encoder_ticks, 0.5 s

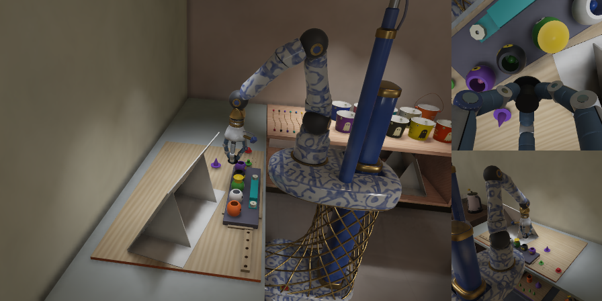R joints -64 19 -54 131 23 40 -34, 381 83 152, 1 -1 -100, 90 44 1, 20, tips 0 -17 147, 16 10 146, -16 9 146. Torso joints 556. Base. Camera 309 1219 787, 8 -88 -47, -99 -12 6
1323,2262,1429,3538,2315,2499,1664,20,0,-17,147,16,10,146,-16,9,146,556,0,0,2048

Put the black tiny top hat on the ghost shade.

1172,2322,1481,3486,2368,2515,1838,6,0,-11,143,8,5,143,-8,5,143,556,0,0,2048
